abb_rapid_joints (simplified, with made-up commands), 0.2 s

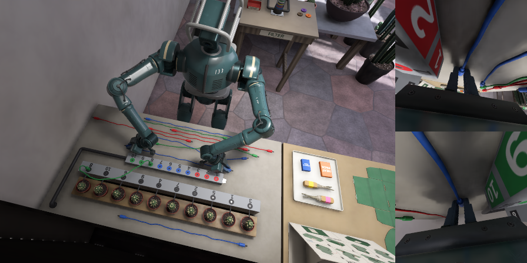R joints 93 36 -129 94 -113 93 -25, 455 -356 816, 0 -71 -70, 100 -1 1, 13. L joints 89 19 -121 87 -104 98 -19, 463 222 816, 1 66 -75, -100 0 -1, 13. Torso joints 368. Base. Camera 891 75 1919, -49 -5 -87, -21 98 6
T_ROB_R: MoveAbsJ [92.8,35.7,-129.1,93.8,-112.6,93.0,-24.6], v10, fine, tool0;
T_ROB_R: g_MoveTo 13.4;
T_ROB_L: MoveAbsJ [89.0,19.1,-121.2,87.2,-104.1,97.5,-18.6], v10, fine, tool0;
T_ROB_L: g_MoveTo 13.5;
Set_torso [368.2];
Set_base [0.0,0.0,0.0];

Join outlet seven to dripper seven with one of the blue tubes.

T_ROB_R: MoveAbsJ [94.4,37.5,-128.2,95.6,-112.0,92.5,-24.9], v40, fine, tool0;
T_ROB_R: g_MoveTo 0.0;
T_ROB_L: MoveAbsJ [90.4,20.7,-120.2,89.5,-103.8,97.1,-18.0], v50, fine, tool0;
T_ROB_L: g_MoveTo 0.0;
Set_base [0.1,-0.1,0.0];
